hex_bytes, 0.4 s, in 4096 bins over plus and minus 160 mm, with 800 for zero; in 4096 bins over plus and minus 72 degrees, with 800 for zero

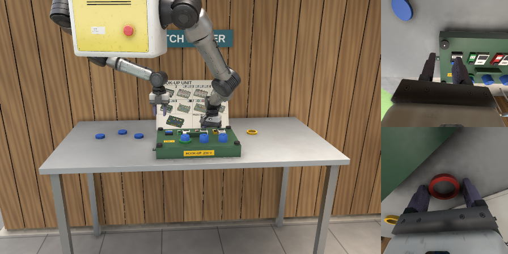R 118 601 1636, 0 100 0, -92 0 39, 72. L -155 456 1532, 0 100 0, 100 0 -9, 38. Base. Camera 614, 0 33 94, 100 0 0

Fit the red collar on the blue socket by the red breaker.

80080080080080080080780080080080080080099C800800800
